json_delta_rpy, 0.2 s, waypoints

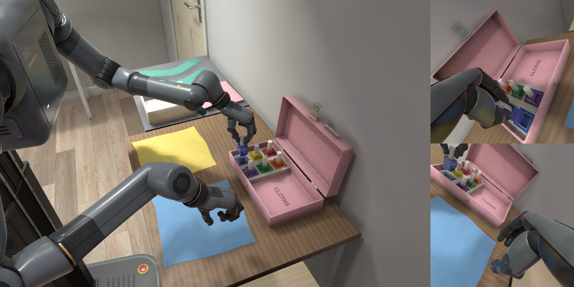R 459 -185 125, 1 1 -100, 99 16 1, 37, tips 16 20 124, 26 73 125, 6 73 125, -13 40 66. L 598 111 125, 6 -4 -100, -91 40 -7, 8, tips 16 -34 124, 25 -59 124, 6 -57 125, -13 -42 56. Base. Camera 378 -701 793, 12 77 -63, 98 -19 -5

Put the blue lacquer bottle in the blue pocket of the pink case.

{"right": {"position": {"x": -0.3, "y": 0.0, "z": 0.2}, "grip": 0.39, "thumb": {"thumb_x": 0.1, "thumb_y": -0.4, "thumb_z": 0.0}, "index": {"index_x": 0.1, "index_y": 0.0, "index_z": 0.0}, "middle": {"middle_x": 0.0, "middle_y": 0.1, "middle_z": 0.0}, "ring": {"ring_x": -0.2, "ring_y": -0.5, "ring_z": -0.5}}, "left": {"position": {"x": 1.0, "y": 0.4, "z": -18.1}, "rotation": {"roll": -0.2, "pitch": -0.2, "yaw": 0.1}, "grip": 0.00, "thumb": {"thumb_x": 0.5, "thumb_y": -11.2, "thumb_z": -3.1}, "index": {"index_x": 0.0, "index_y": 4.7, "index_z": -1.5}, "middle": {"middle_x": 0.0, "middle_y": 6.8, "middle_z": -2.9}, "ring": {"ring_x": 0.1, "ring_y": 0.0, "ring_z": -0.1}}}
